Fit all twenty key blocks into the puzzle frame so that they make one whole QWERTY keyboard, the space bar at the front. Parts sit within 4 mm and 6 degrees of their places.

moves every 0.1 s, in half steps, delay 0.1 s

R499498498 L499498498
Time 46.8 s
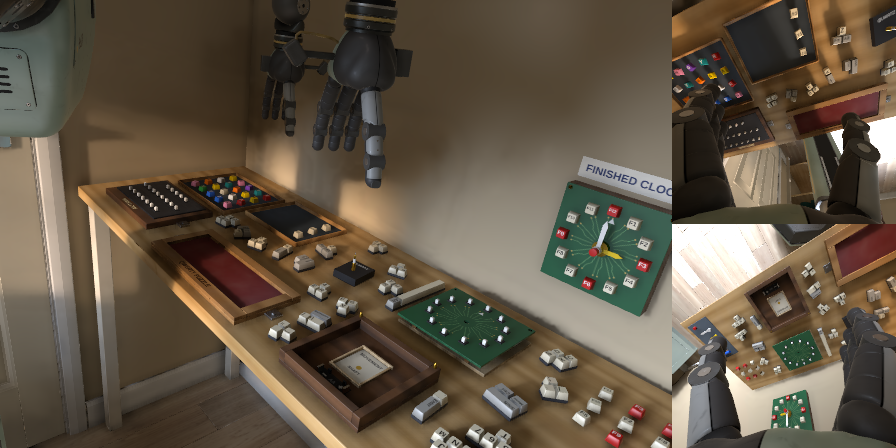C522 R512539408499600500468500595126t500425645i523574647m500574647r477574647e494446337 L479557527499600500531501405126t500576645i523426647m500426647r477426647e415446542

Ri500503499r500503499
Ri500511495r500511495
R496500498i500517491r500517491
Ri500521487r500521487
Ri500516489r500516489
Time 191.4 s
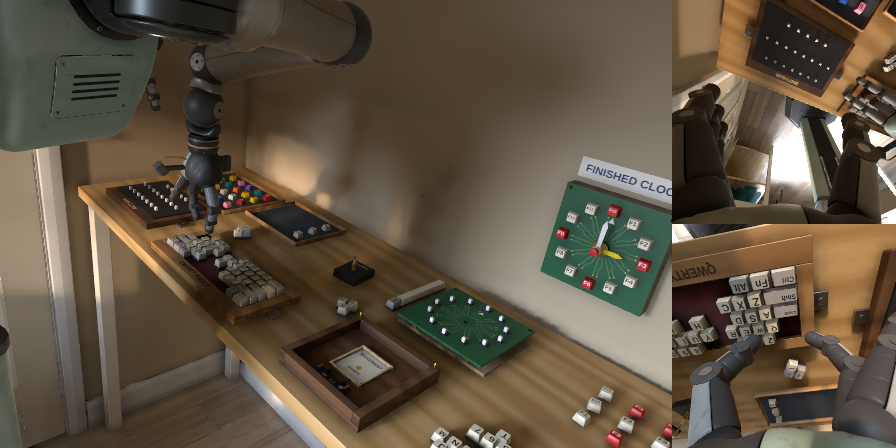C522 R444605496498600502442497581049t500465645i523602630m500532646r477602629e506506460 L392557540499600499587500451126t500576645i523426647m500426647r477426647e336446508

R562512560503536501500e507506496
R557522555503534501500i500502498e498506501
R544524541502524499500e492512502
R529518525502514499500
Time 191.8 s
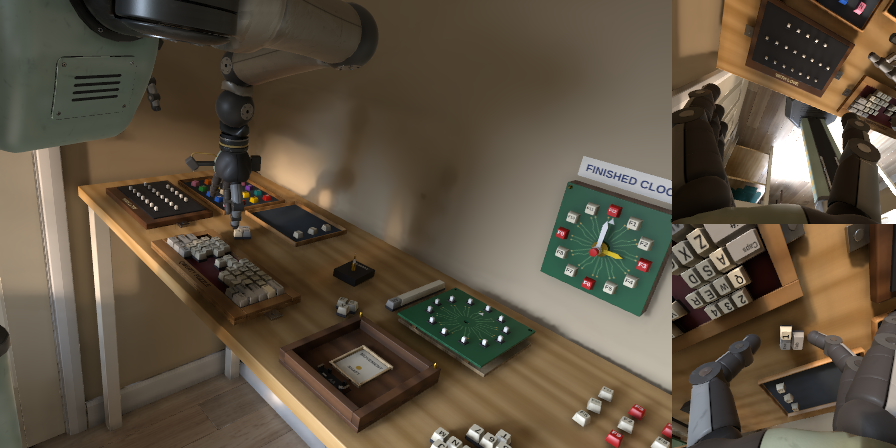C522 R457608509499600503464497593051t500465645i523601631m500534646r477603629e507507459 L393557540499600499587501451126t500576645i523426647m500426647r477426647e336446508

R514512512500508500500
R505504501500504500500
R501500497
hold
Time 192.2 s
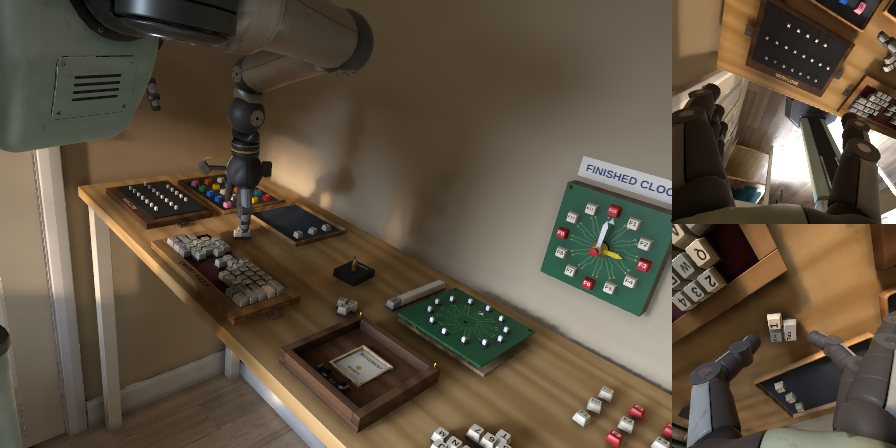C522 R461611513499600503471497596052t500465645i523601631m500534646r477603629e506509460 L392557540499600499587500451126t500576645i523426647m500426647r477426647e336446508

hold
hold
R501508497t500503500i500502498m500497500
R501516497t500507500m500493500
R500520496503502501500t500510500m500490500
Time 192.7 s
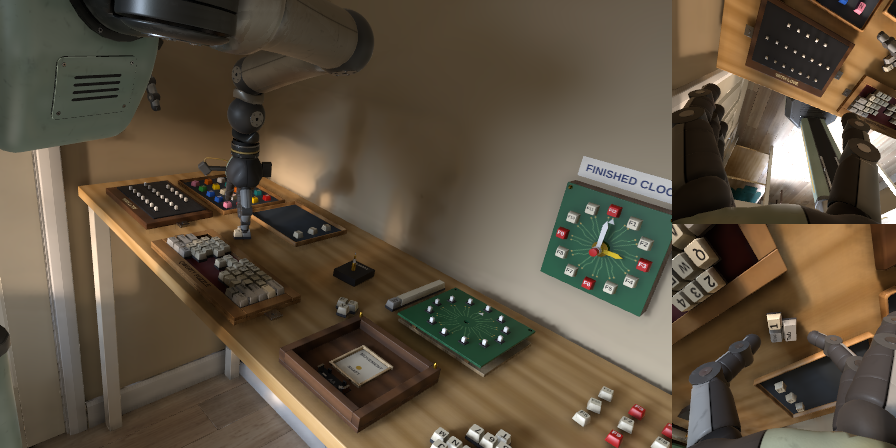C522 R461612513499600503471497596051t500465645i523601631m500534646r477603629e506510460 L392557540499600499587500451126t500576645i523426647m500426647r477426647e336446508

R498520497t500512500m500489500
Rt500503500i500502498m500496500r500499501
R501502497t500506499i500499500m500492498r500496504
Rt500502500i500502498m500497500r500500501
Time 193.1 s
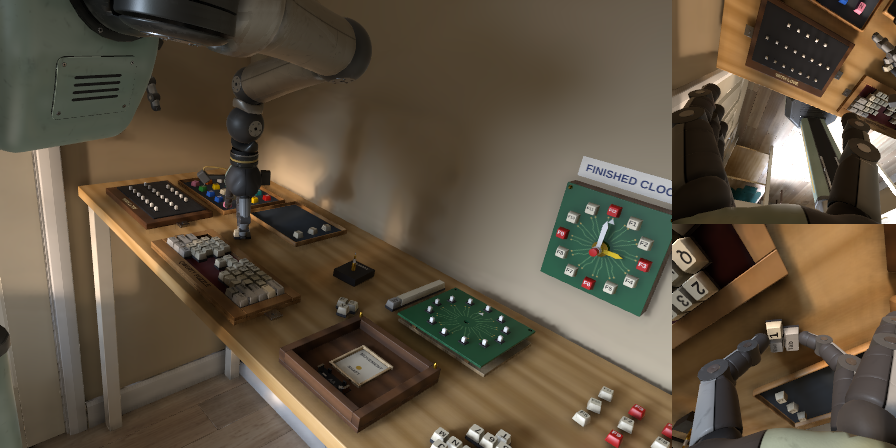C522 R461616513499600504472496596031t500475645i523600631m500524646r477603629e506512459 L392557540499600499587501451126t500576645i523426647m500426647r477426647e336446508

Rt500505499i500502499m500493499r500498502
Rt500508498i500499500m500489497r500496503
Ri500495504m500488496r500493506
R501492497t500509497i500494505m500487496r500492506
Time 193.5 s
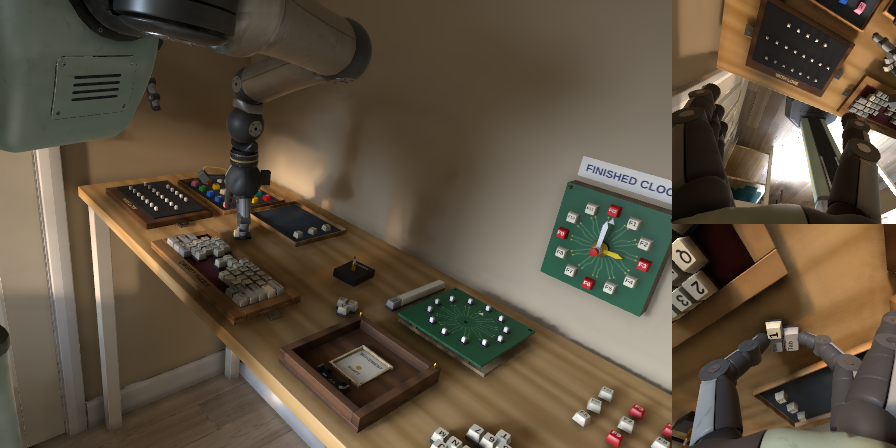C522 R461616513499600504472496596029t500475645i523599633m500522646r477599632e506512459 L392557540499600499587500451126t500576645i523426647m500426647r477426647e336446508

R500482496500496500500i500493505r500495504
R497470495500488500500i500493505r500496503
R493464492500480500500r500496503
R490464487500468500500i500495503r500498501
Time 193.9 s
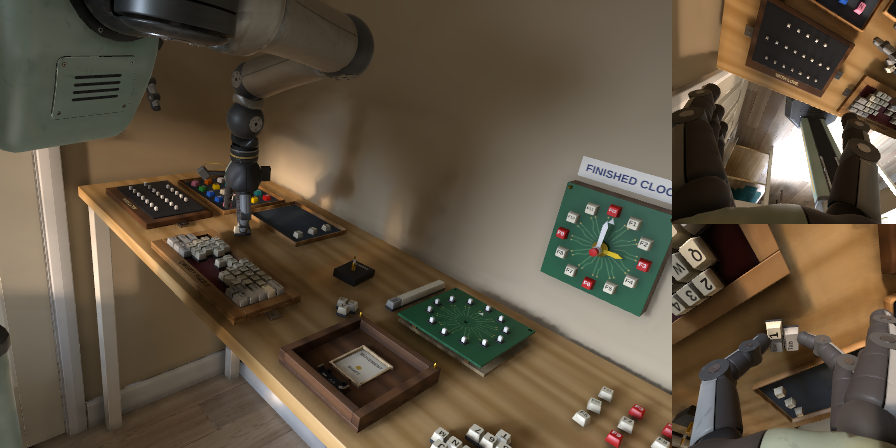C522 R460612513499600504468496595028t500476645i523591639m500522646r477591638e507510459 L392557540499600499587501451126t500576645i523426647m500426647r477426647e336446508

R488468484498456501500
R485480483497448499500e496472505
R485492483499444498500i500497502r500502499e491476508
R482498483500442500500
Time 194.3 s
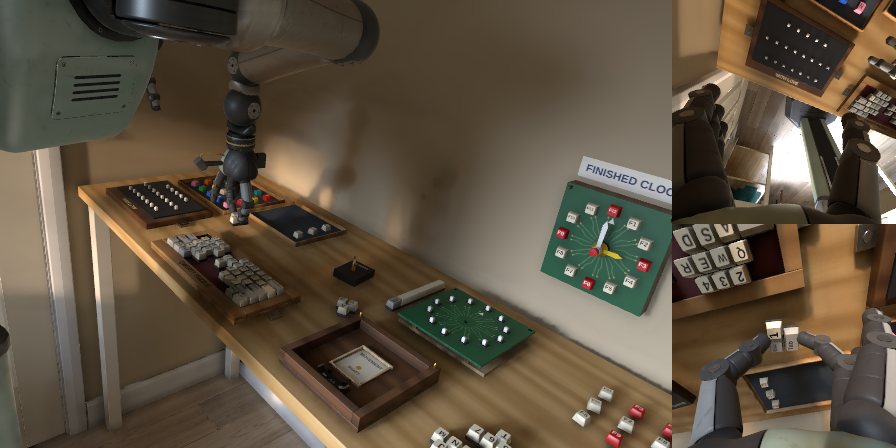C522 R458606510498600503441496581028t500476645i523586642m500522646r477586642e507504460 L392557540499600499587501451126t500576645i523426647m500426647r477426647e336446508

R481498481500442500500
R484498482500444500500
R484498482498444501500i500501499
R484500482497444499500
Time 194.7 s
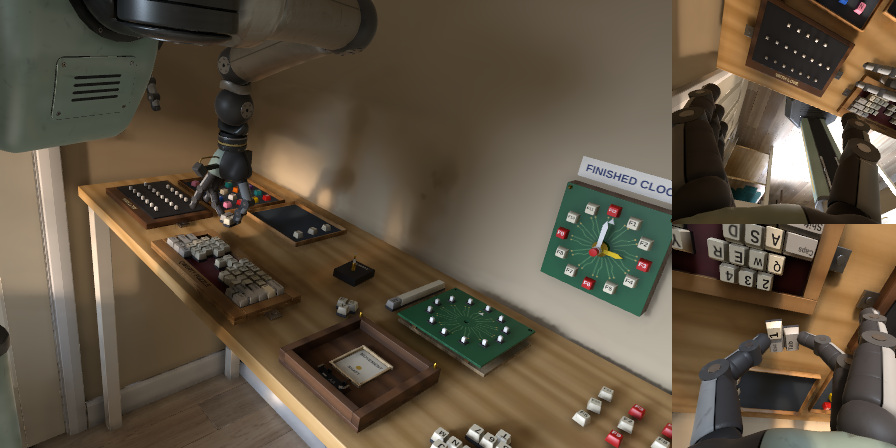C522 R454606507497600503412496548028t500476645i523584643m500522646r477588641e506501461 L392557540499600499587500451126t500576645i523426647m500426647r477426647e336446508

R484500482499444498500e483482510
R482498483500444500500i500498501e485480509
R484496482500444500500e488484507
R484498482500444500500e486484508
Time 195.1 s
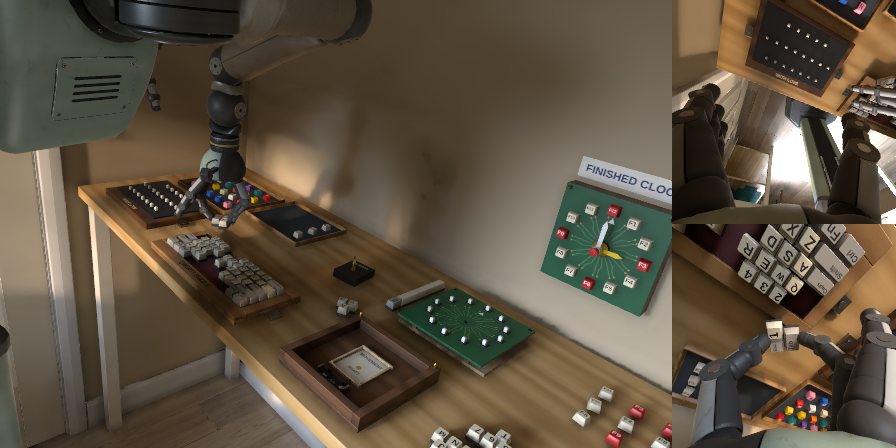C522 R450606503496600500400496507028t500476645i523584642m500522646r477588641e504497462 L392557540499600499587501451126t500576645i523426647m500426647r477426647e336446508

R484500482500442500500
R484498482500442500500
R482498483500446500500
R485502483500450500500
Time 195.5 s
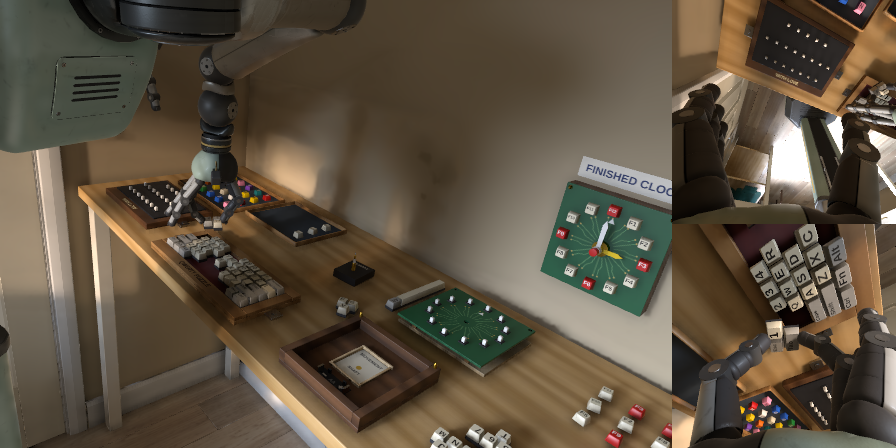C522 R447606500496600499407496464028t500476645i523582643m500522646r477588641e501494463 L392557540499600499587501451126t500576645i523426647m500426647r477426647e336446508

R489504486500458500500
R492502491500472500500
R496502493500482500500
R500502496500490500500
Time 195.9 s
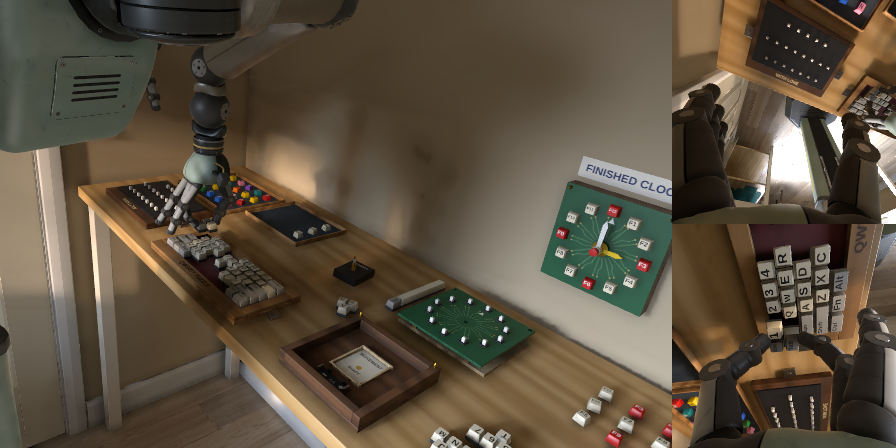C522 R444607497497600498422496437028t500476645i523582643m500522646r477588641e498492465 L392557540499600499587501451126t500576645i523426647m500426647r477426647e336446508

hold
R501498497500500500500
hold
R501498497500500500500
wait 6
R501504495
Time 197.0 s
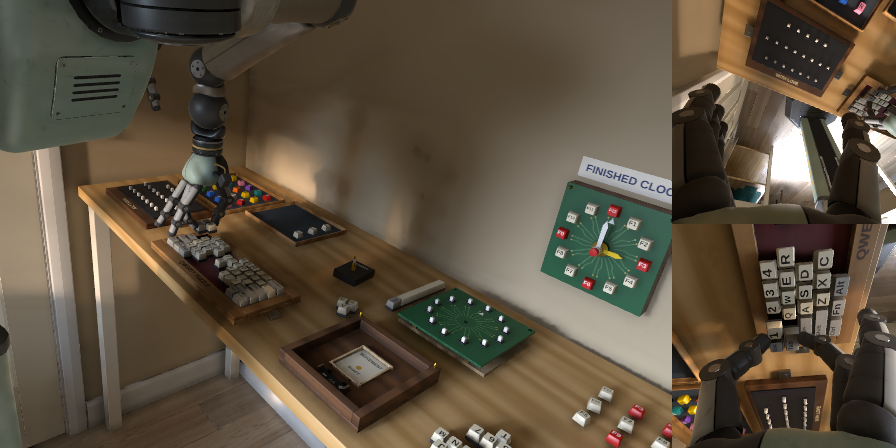C522 R444607497497600498425496434028t500476645i523582643m500522646r477588641e498492465 L392557540499600499587501451126t500576645i523426647m500426647r477426647e336446508

R501508495501498502500
R501512495
R502514496499500503500
R501512497
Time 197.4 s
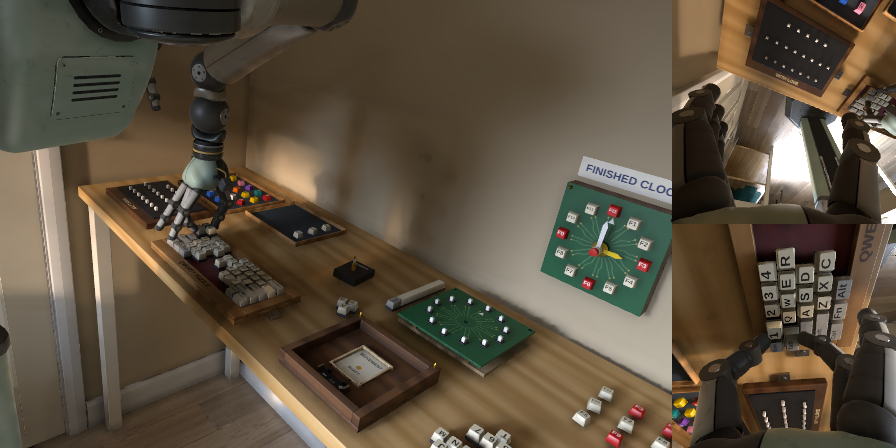C522 R444610496496600498426496433028t500476645i523582643m500522646r477588641e498493465 L392557540499600499587500451126t500576645i523426647m500426647r477426647e336446508

R501506497
hold
hold
hold
Rt500504499m500493498
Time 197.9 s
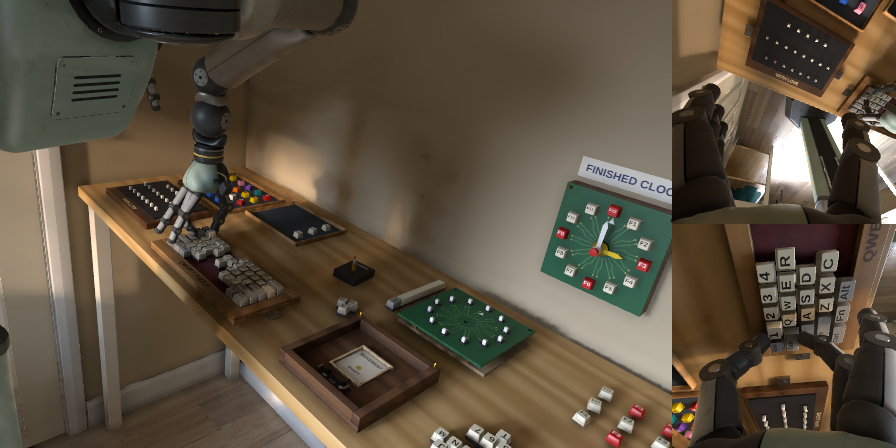C522 R444611496495600498426495433029t500476645i523582643m500522646r477588641e498495465 L392557540499600499587500451126t500576645i523426647m500426647r477426647e336446508

Rt500499500m500499500
Rm500501500
hold
Rt500499500m500501500
Rm500501500
R501494497t500496500m500504500
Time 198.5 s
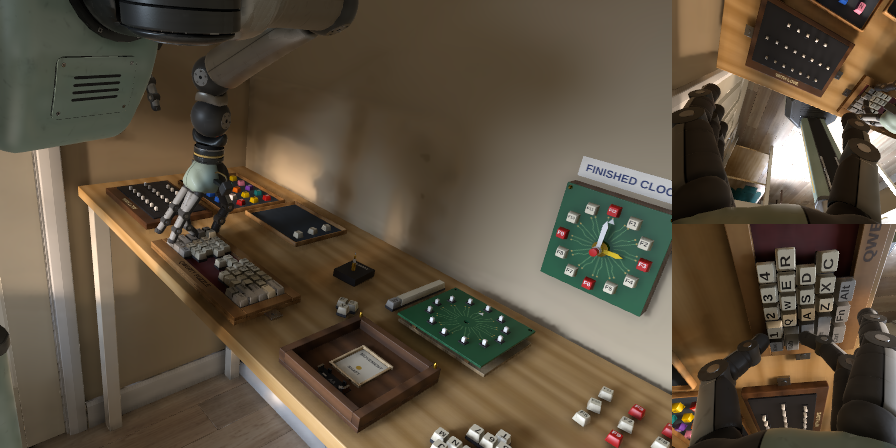C522 R444611496495600498426495433032t500474645i523582643m500524647r477588641e498495465 L392557540499600499587500451126t500576645i523426647m500426647r477426647e336446508

R501488497i500505497r500503498e497484502
R501484497i500512493r500506496e498484501
R500484496t500498500i500513492
Ri500510493m500501500r500509492
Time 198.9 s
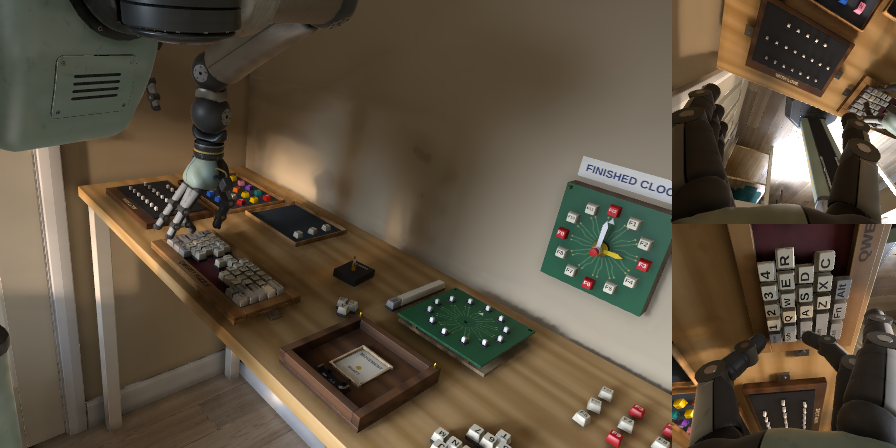C522 R444609496495600498426495433039t500471645i523591639m500528647r477592638e498493465 L392557540499600499587501451126t500576645i523426647m500426647r477426647e336446508

Ri500505496
Ri500504496r500507494
Ri500504497
R501496497t500502500i500507494m500498500r500507494
R513488494500504500500t500505500m500495500
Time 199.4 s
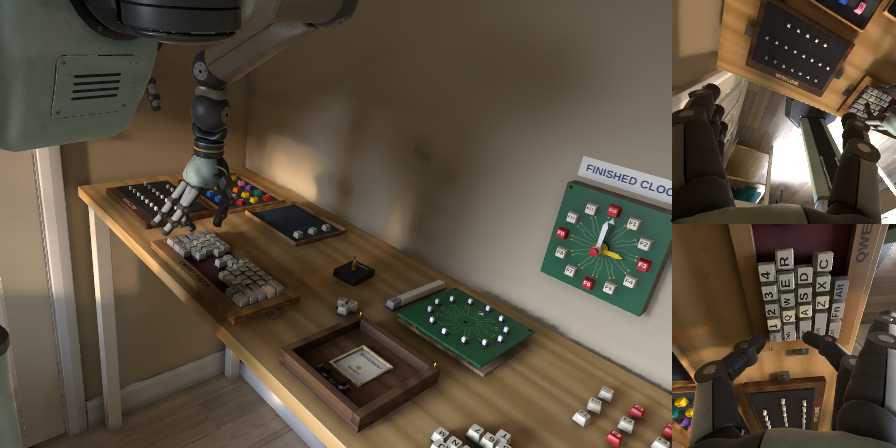C522 R444608496495600497426495433040t500470645i523596635m500528647r477597634e498492464 L392557540499600499587501451126t500576645i523426647m500426647r477426647e336446508

R529480490500512500500t500508500m500491500
R553472480500522500500t500505500m500495500r500504496
R577468472500530500500t500505500m500495500
R597472467500540500500t500502500m500499500
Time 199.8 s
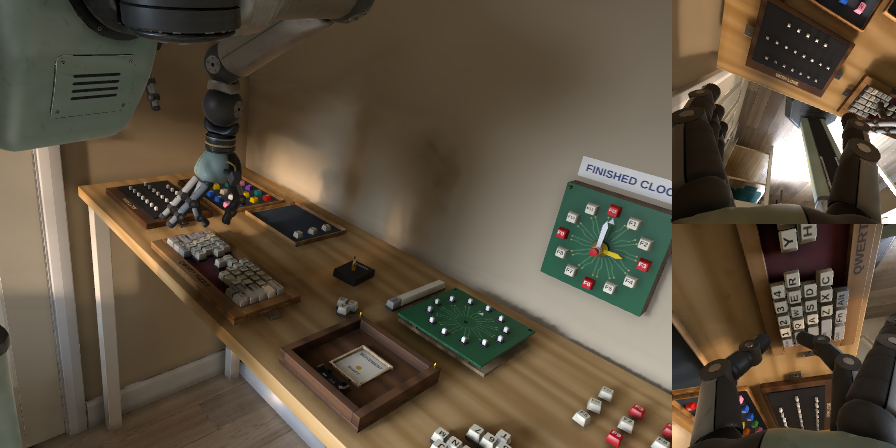C522 R452604494496600498418495443027t500476645i523602630m500521647r477599632e505490461 L392557541499600499587500451126t500576645i523426647m500426647r477426647e336446508

R606482466501544502500t500503499i500499500m500494498r500503497e585486436
R609490464500546500500t500501500i500500499m500499500r500504496e582490431
R611494463500546500500m500499500r500504496e574496429
R608498462500544500500t500503499i500502498m500496499r500503497e569500425
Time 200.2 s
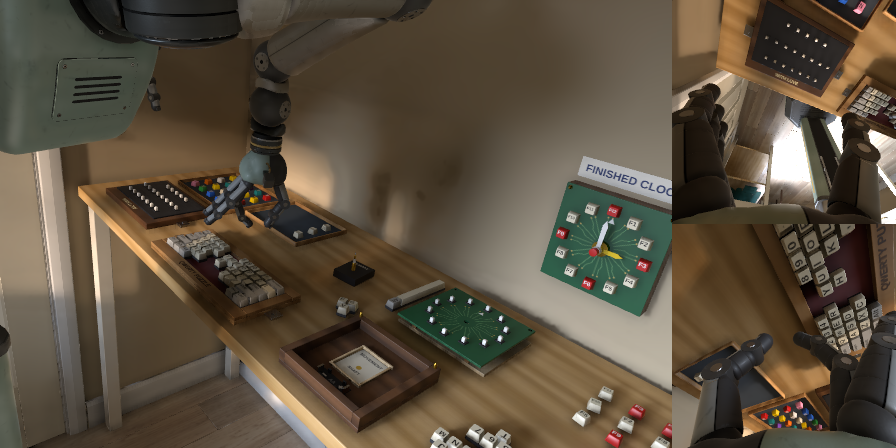C522 R476600487495600500404495473022t500479644i523599632m500518646r477598633e524486448 L393557540499600499587500451126t500576645i523426647m500426647r477426647e336447508

R609500464500544500500t500500501i500504496m500500501r500504496e564502421
R613500462500546500500t500501500i500504496m500499500e558502418
R612498465500548500500t500504499i500503498m500495498r500504497e548500422
R609498464498546501500t500501500i500504496m500499500r500505495e542504423
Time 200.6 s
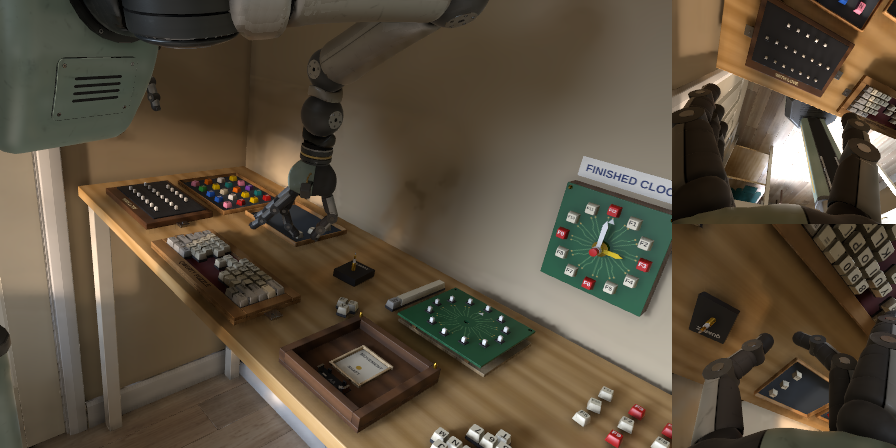C522 R500600480495600502400495507020t500479645i523598633m500517646r477598633e539486430 L393557540499600499587500451126t500576645i523426647m500426647r477426647e335447508

R612498465500546500500m500502501r500504496
R608500465500544500500r500503497e534524421
R609502464500546500500e526524428
R609512464500546500500
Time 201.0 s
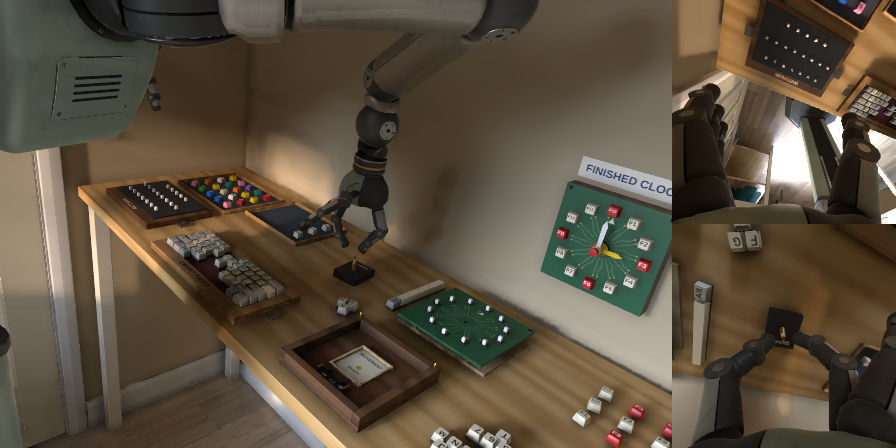C522 R525600473495600503409494541019t500480645i523602629m500517647r477602629e548489412 L393557540499600499587501451126t500576645i523426647m500426647r477426647e336446508

R606522466500544500500
R596534470500540500500
R583538475500534500500
R560532480499526498500
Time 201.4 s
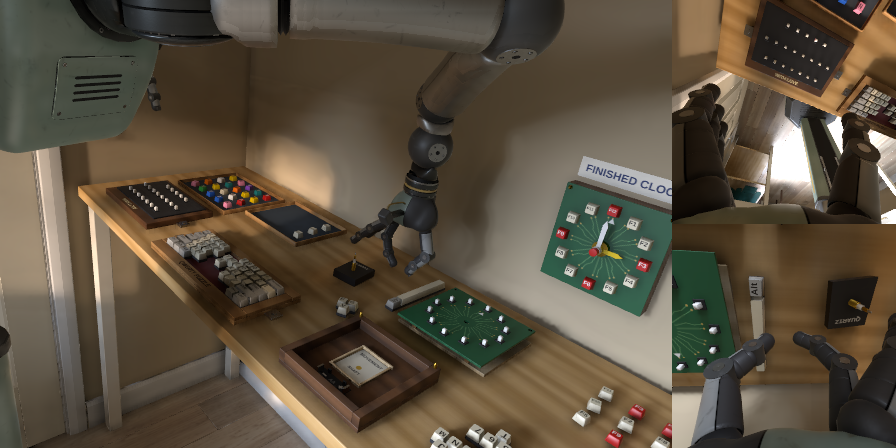C522 R548606467495600504427494568019t500480645i523602629m500518647r477603629e551493400 L393557540499600500587501451126t500576645i523426647m500426647r477426647e336446508

R537522487501516497500
R515510493
R502502496500502500500
hold
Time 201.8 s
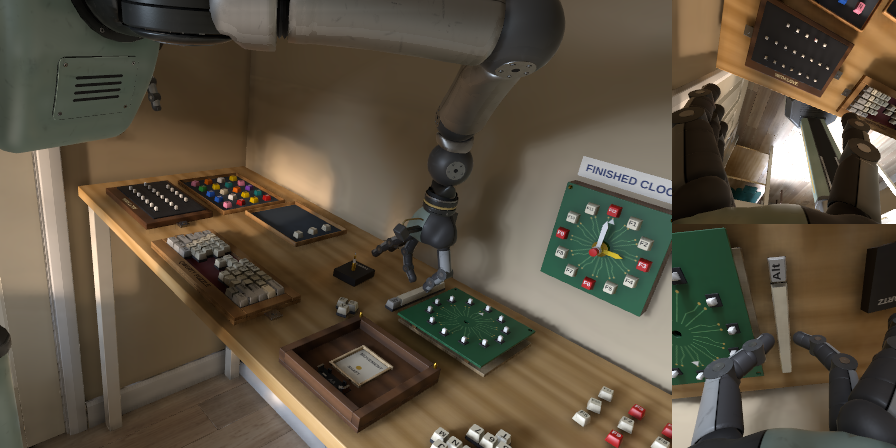C522 R555611464496600505434494575019t500480645i523602629m500518647r477603629e551497399 L393557540499600500587501451126t500576645i523426647m500426647r477426647e336446508

hold
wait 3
R497496499
R496496500
hold
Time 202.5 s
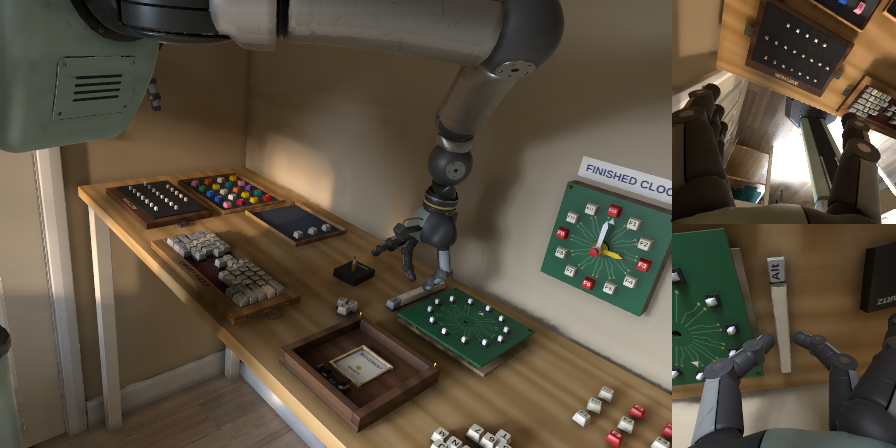C522 R555611465496600505435494575019t500480645i523602629m500518647r477603629e551497399 L393557540499600500587501451126t500576645i523426647m500426647r477426647e336446508

hold
hold
R499508498e498500513
R500518496
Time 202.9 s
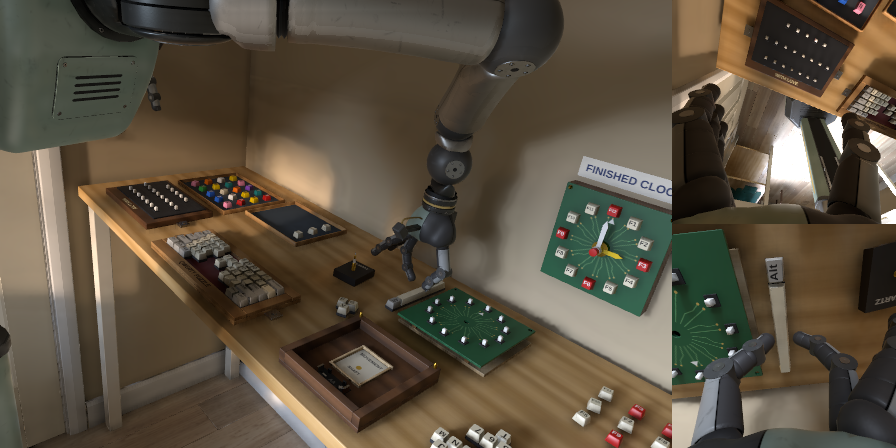C522 R555611465496600505435494575019t500480645i523602629m500518647r477603629e551497399 L393557540499600500587501451126t500576645i523426647m500426647r477426647e336446508

R501522497502502499500
R501522497
R499512498
hold
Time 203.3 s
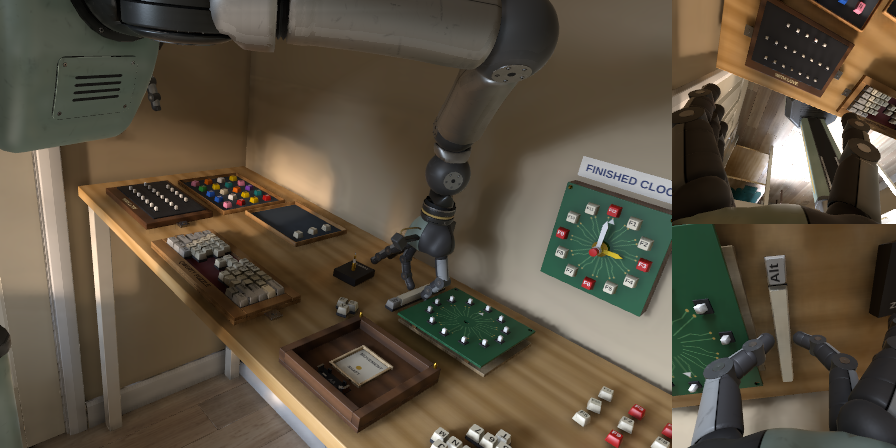C522 R555616465496600505435494576019t500480645i523602629m500518647r477603629e551498400 L393557540499600500587501451126t500576645i523426647m500426647r477426647e336446508

hold
Rt500501500m500498500
Rt500504500m500495500
Rm500495500
Rt500504500m500495500
Rt500504500m500496500
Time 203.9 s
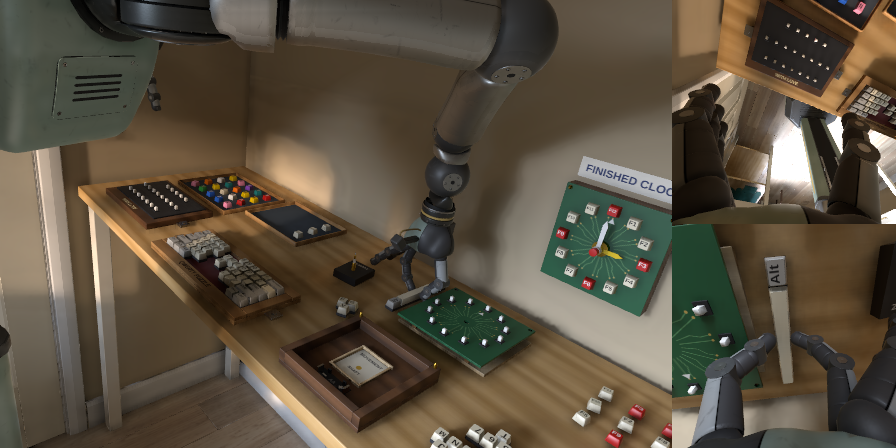C522 R555616465496600505435494576014t500483645i523602629m500514647r477603629e551499400 L393557540499600500587501451126t500576645i523426647m500426647r477426647e336446508

Rt500501499m500496498r500500501
R497490499t500504498i500498502m500491496r500496503
R495480499499498498500t500507497i500495504m500487494r500494505
R480464498499492498500t500508497i500494505r500491507
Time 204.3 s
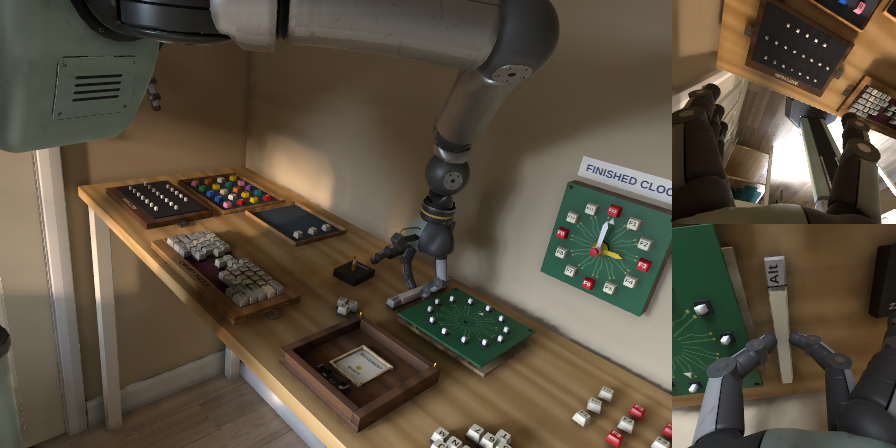C522 R555615465496600505435494576011t500483645i523601630m500512646r477600632e551498400 L393557540499600499587501451126t500576645i523426647m500426647r477426647e336446508

R461448498500484500500t500509497i500494505r500494504
R437438496500472500500i500494505r500497502
R416442497498462501500t500508497i500493505r500499500e500466500
R398454498498454501500i500493504r500501499e496470516
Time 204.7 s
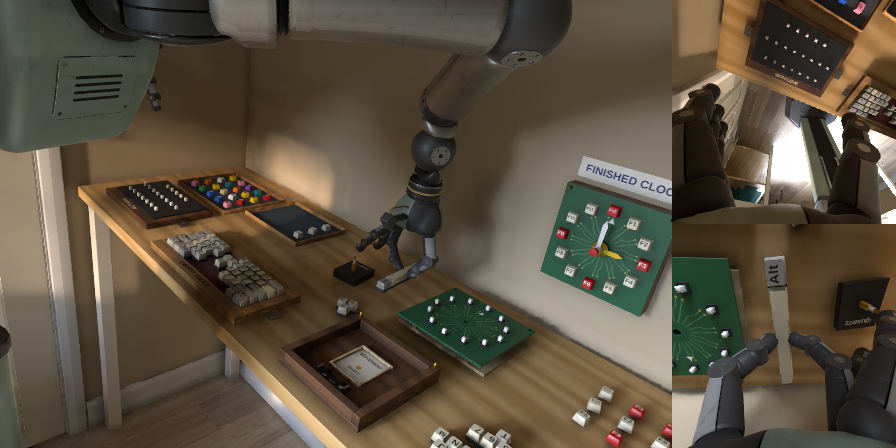C522 R545604464496600504424494564010t500484644i523594636m500512646r477588641e551494397 L393557540499600500587501451126t500576645i523426647m500426647r477426647e336446508

R389468497498450501500i500493504e496480524
R387484496498450501500i500493504e492490537
R386494497500450500500i500493504e490494548
R387500496500450500500e483498561
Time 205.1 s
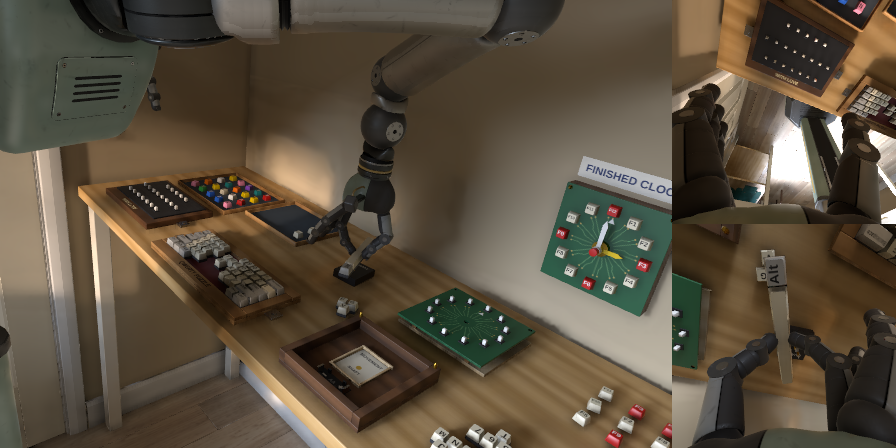C522 R521598463495600502406495532010t500484644i523586641m500512646r477584643e550489401 L393557540499600499587501451126t500576645i523426647m500426647r477426647e336446508

R385500495498448501500i500494503r500504497e482498567
R386500497498448501500e473498579
R386498497500448500500
R386498497500448500500
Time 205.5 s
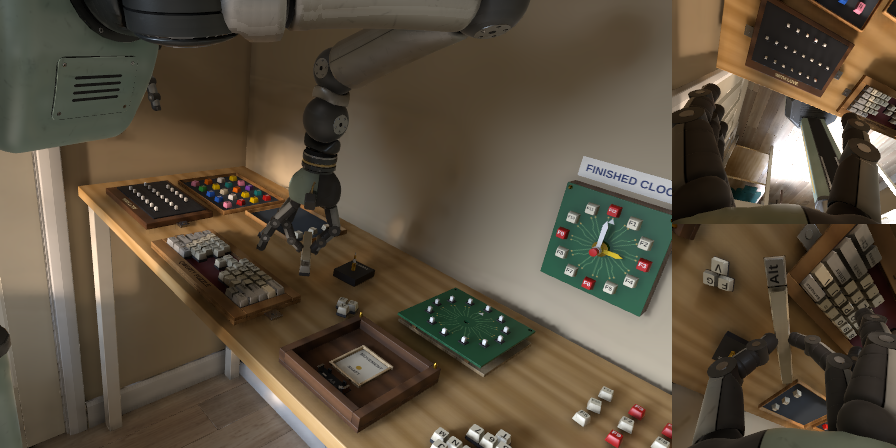C522 R496598462495600499400495494010t500484644i523579644m500512646r477584643e546488415 L393557540499600500587501451126t500576645i523426647m500426647r477426647e336446508

R386502497500448500500
R387510496500450500500e442514594
R390520496501450502500e430520594
R401530495499454503500e428528586
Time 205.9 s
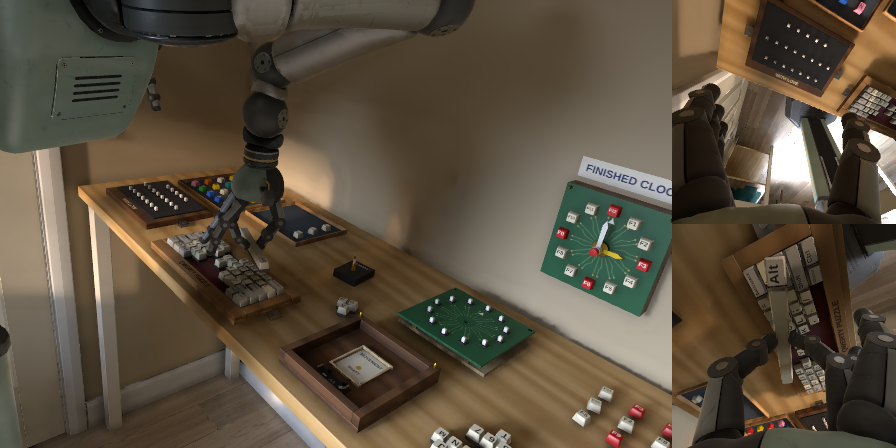C522 R471600462496600498410495456010t500484644i523579644m500512646r477583643e535490435 L393557540499600499587501451126t500576645i523426647m500426647r477426647e336446508

R418534496498462501500e433532571
R440530497500474500500
R465522496501484502500
R485508498501492502500
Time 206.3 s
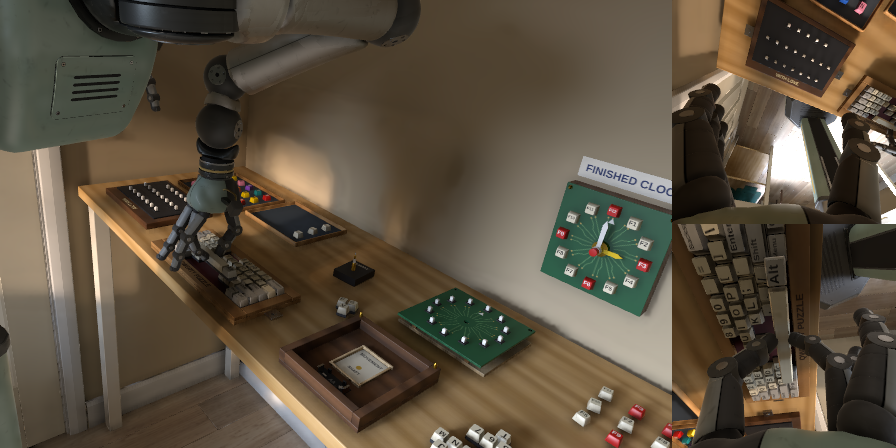C522 R455607461496600496424494435010t500484644i523579644m500512646r477583643e521496451 L392557541499600499587500451126t500576645i523426647m500426647r477426647e336446508

hold
hold
hold
hold
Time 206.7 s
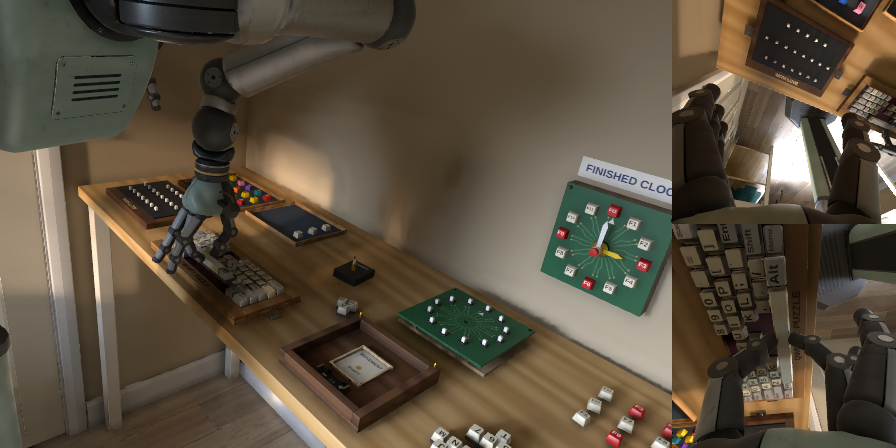C522 R454608461496600496426494433010t500484644i523579644m500512646r477583643e519497452 L393557540499600500587501451126t500576645i523426647m500426647r477426647e336446508

hold
hold
R503500498
R505500497
R502500496
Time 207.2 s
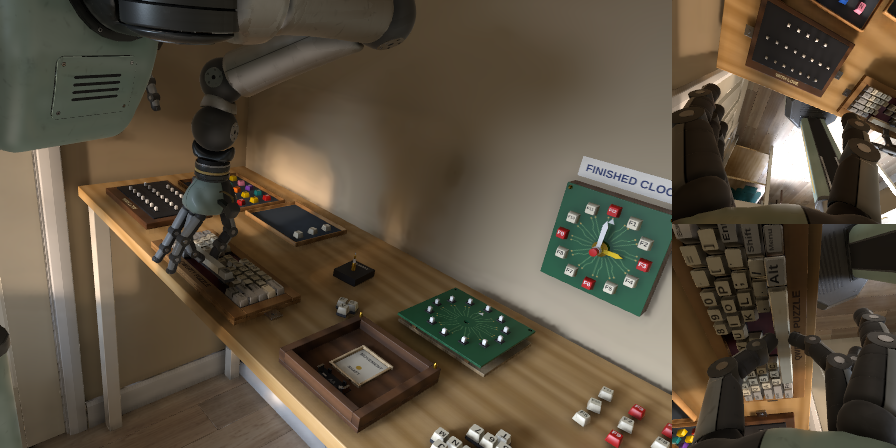C522 R454608461496600496426494434010t500484644i523579644m500512646r477583643e520497452 L392557540499600499587500451126t500576645i523426647m500426647r477426647e336446508

hold
hold
R501502497502500499500
R501506497503500501500
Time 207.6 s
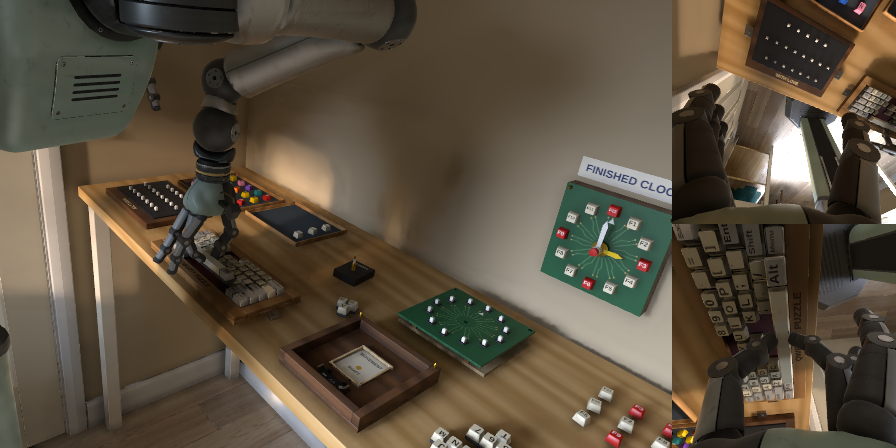C522 R454608461496600496425494434010t500484644i523579644m500512646r477583643e520497452 L392557540499600499587500451126t500576645i523426647m500426647r477426647e336446508

R500512496503502501500
R501516497
R501516497
R501514497
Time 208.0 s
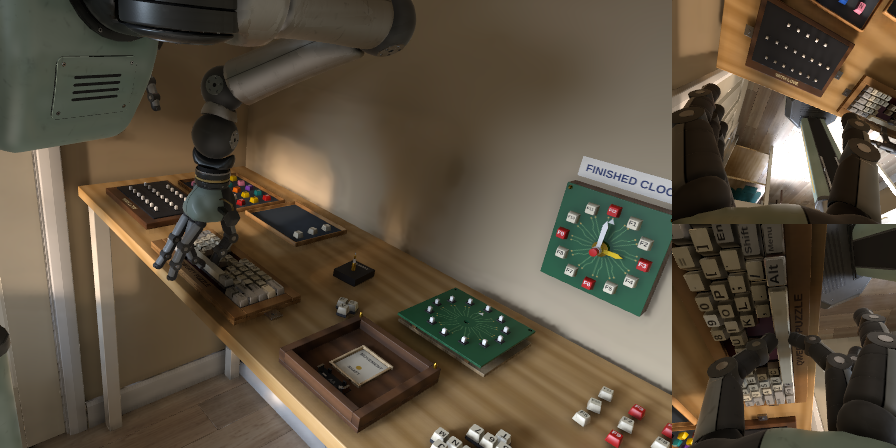C522 R454611461496600497425495434010t500484644i523579644m500512646r477583643e520499452 L392557540499600499587501451126t500576645i523426647m500426647r477426647e336446508

R501510497
R501508497
R501506497
hold
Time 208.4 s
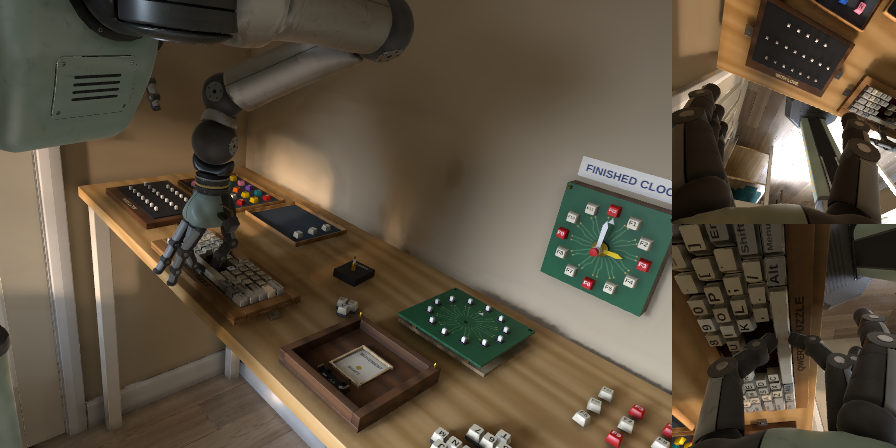C522 R454614461496600497425495434010t500484644i523579644m500512646r477583643e519501452 L392557540499600499587501451126t500576645i523426647m500426647r477426647e336446508

R500500496
hold
Rt500508497i500499501m500489496
hold
Rt500506497m500492497r500504497
Rt500502499i500500499m500497499r500502499
Rt500499500m500500499r500501500
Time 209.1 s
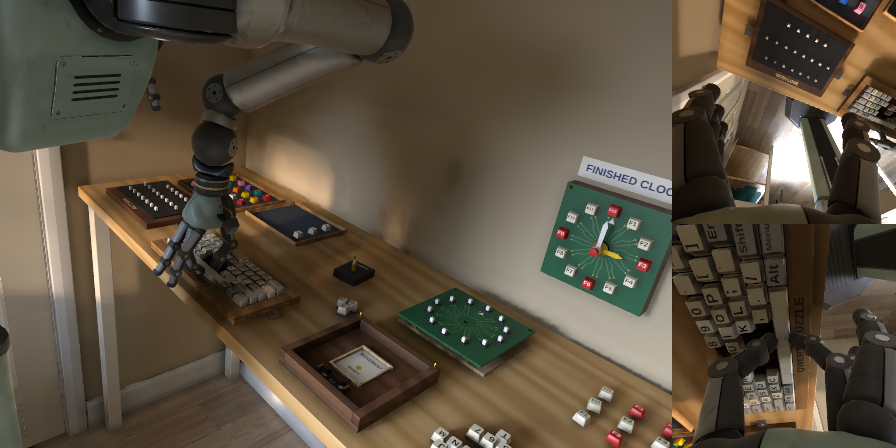C522 R454614460496600498425495434010t500484644i523578645m500512646r477583644e519502452 L392557540499600499587500451126t500576645i523426647m500426647r477426647e336446508

Ri500501499m500501500
Rt500499500
Rt500499500m500501500
R499498498t500496500i500504498m500504500r500503498
R499492498t500492500i500509495m500509500r500508495
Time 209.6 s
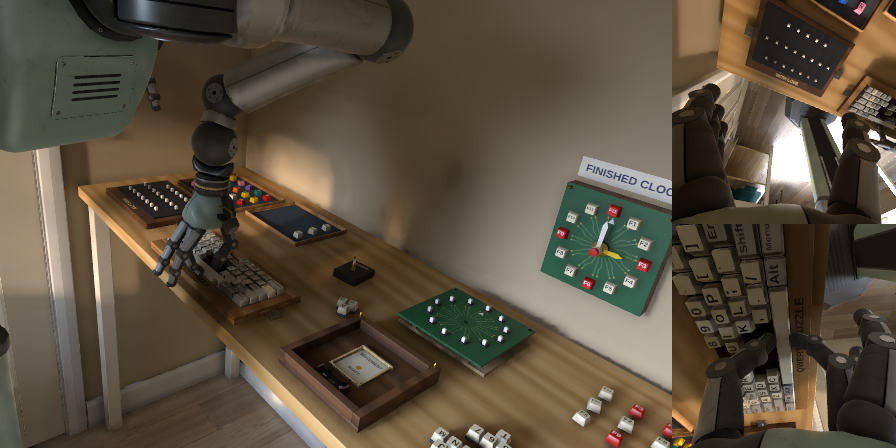C522 R454614460496600497425495434013t500482645i523579644m500514646r477584643e519502452 L392557540499600499587501451126t500576645i523426647m500426647r477426647e336446508

R501484497t500490500i500512493m500511500r500513491
R501470497t500488500i500516490m500512500r500513491
R502458499t500488500m500512500r500509493
R501452497t500490500m500510500r500505495
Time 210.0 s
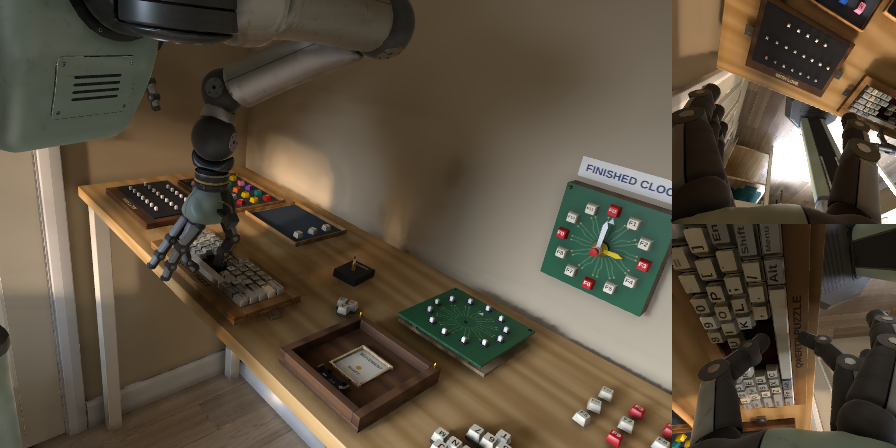C522 R454610460496600497425495434033t500473645i523591637m500524646r477595636e520500452 L392557540499600499587501451126t500576645i523426647m500426647r477426647e336446508

R501454497t500494500i500505496r500505496e505462497 Le504502502
R501466497i500505497e499470498
R499478498t500499500i500504497 Le505500501
Rr500503497
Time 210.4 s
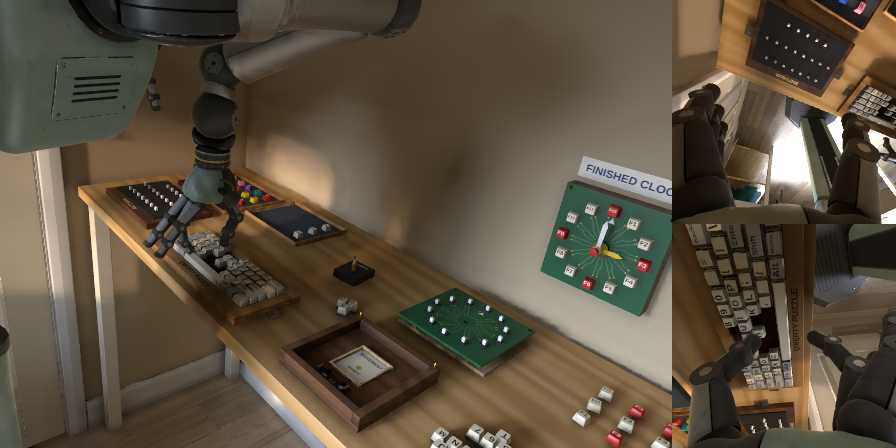C522 R454601460496600498425495434051t500465645i523600631m500534646r477600632e521492451 L392557540499600499587500451126t500576645i523426647m500426647r477426647e335447508

Ri500501499
Rr500503497
hold
R501498497 B500501499
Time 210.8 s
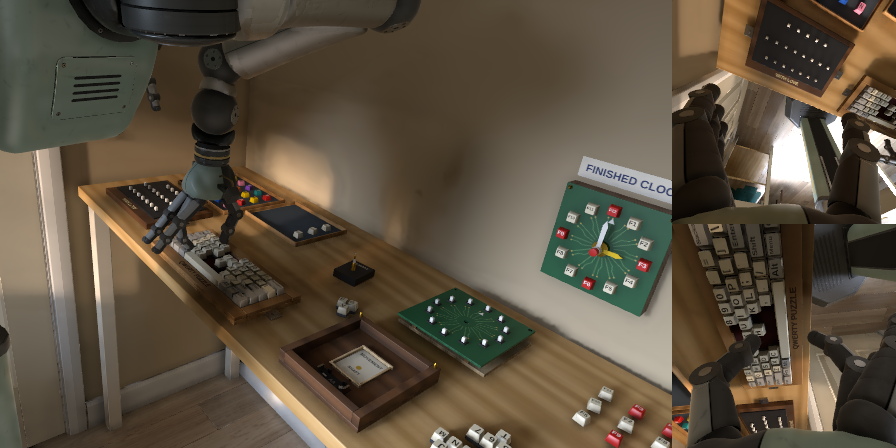C522 R454600460496600497425495434052t500465645i523602629m500534646r477600632e520491451 L393557540499600499587501451126t500576645i523426647m500426647r477426647e336446508

B499504492
B497511479
B494519464
B492526451
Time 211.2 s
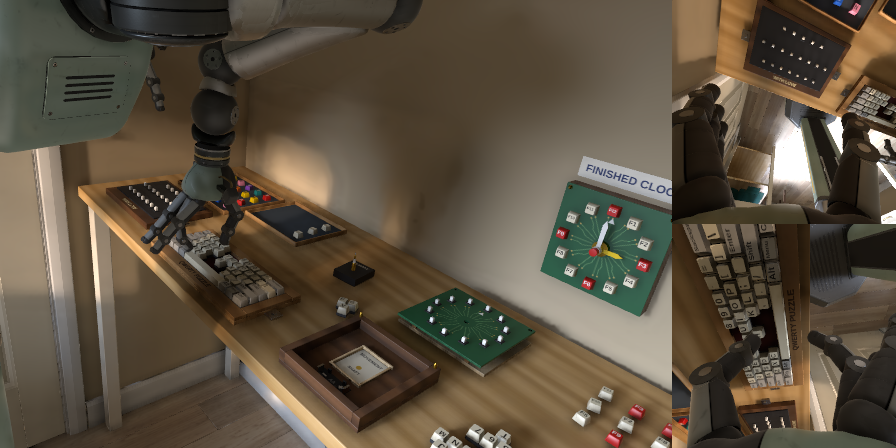C522 R454600459495600498422495437052t500465645i523603629m500534646r477600631e520491449 L396557541499600500585501448126t500576645i523426647m500426647r477426647e337446511

B491532441
B491536434
B491538429
B491539427
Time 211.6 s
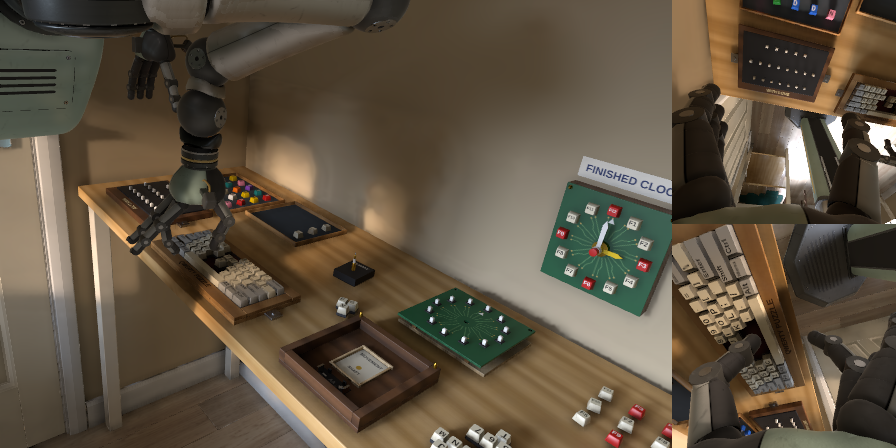C522 R450600453495600499412495453052t500465645i523603629m500534646r477600631e514491432 L408557545499600500574501433126t500576645i523426647m500426647r477426647e344446524

B491536432
B492533438
B493528446
B494521458
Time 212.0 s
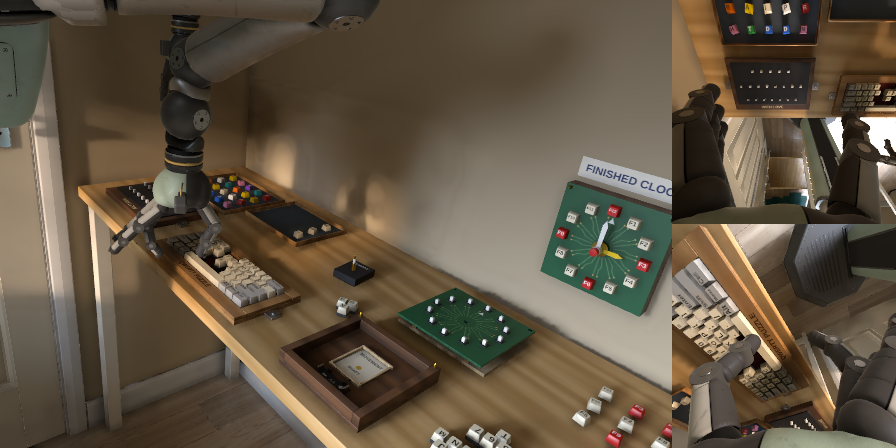C522 R445600448495600499404495471052t500465645i523603629m500534646r477600631e503491414 L422557547499600500559500419126t500576645i523426647m500426647r477426647e356446539

B496514473
B498507488
hold
hold
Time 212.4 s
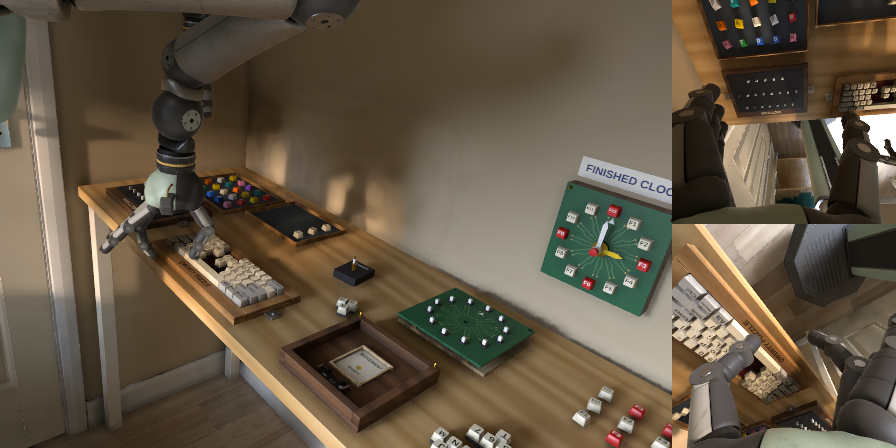C522 R443600446495600500403495478052t500465645i523603629m500534646r477600631e497491407 L427557546499600500553501415126t500576645i523426647m500426647r477426647e363446545

hold
hold
hold
R509498492500506500500
